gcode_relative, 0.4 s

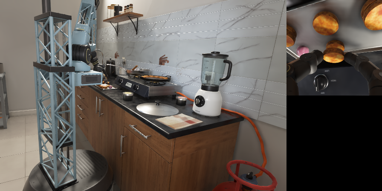R 461 296 878, 44 -24 -86, 50 87 1, 39, tips 0 -33 176, 30 112 167, 0 29 178, -30 110 168. Base. Camera -464 -1168 1157, 68 69 -23, 72 -69 7

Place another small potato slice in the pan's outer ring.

G91 G1 X-66.1 Y-1.9 Z81.6 A1.0 B-0.7 C-2.1 S23.8
